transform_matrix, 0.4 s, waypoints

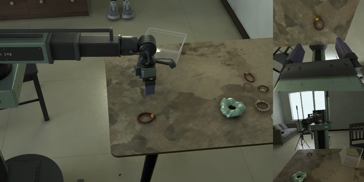R 654 -61 205, 0 0 -100, 10 -99 0, 94. Base. Camera 501 -1145 1144, 8 74 -67, 99 -11 0
matrix: 0.994 0.105 0.000 0.654 0.105 -0.994 0.000 -0.061 0.000 0.000 -1.000 0.205; gripper: 0.094
base: 0.000 0.000 0.000

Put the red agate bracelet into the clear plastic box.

matrix: 0.994 0.105 0.000 0.654 0.105 -0.994 0.000 -0.061 0.000 0.000 -1.000 0.097
